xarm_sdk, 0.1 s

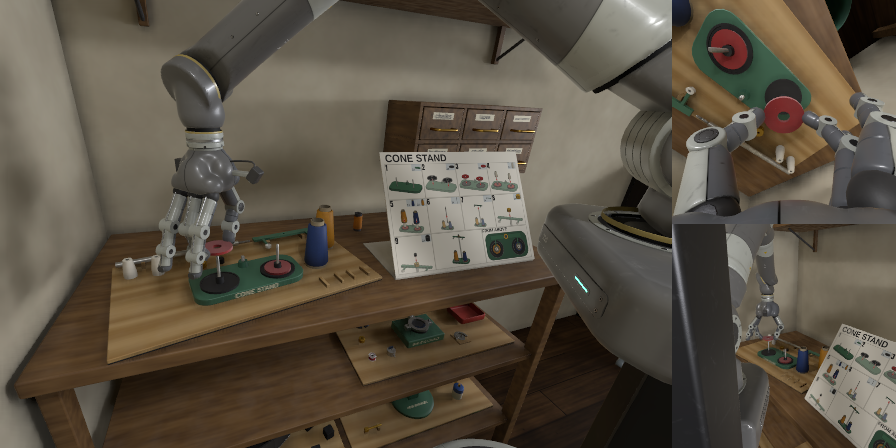R 705 -20 898, -1 0 -100, 3 100 0, 51, tips 0 -38 176, 30 94 176, 0 36 178, -30 94 177. Base. Camera 347 447 1170, 24 -89 -38, -96 -28 5
arm.set_servo_cartesian([705.2, -20.1, 898.2, 180.0, -0.7, 178.1])
arm.set_gripper_position(282)
arm.move_thumb(0.0, -38.2, 176.0)
arm.move_index(30.3, 93.9, 176.1)
arm.move_middle(0.0, 35.6, 177.8)
arm.move_ring(-30.3, 94.5, 176.6)
base.move(0.0, 0.0, 0.0)

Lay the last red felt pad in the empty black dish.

arm.set_servo_cartesian([707.5, -19.9, 888.9, 180.0, -0.2, 178.1])
arm.set_gripper_position(201)
arm.move_thumb(0.0, -30.9, 174.9)
arm.move_index(30.3, 94.0, 176.0)
arm.move_middle(0.0, 24.6, 175.8)
arm.move_ring(-30.3, 94.4, 176.7)
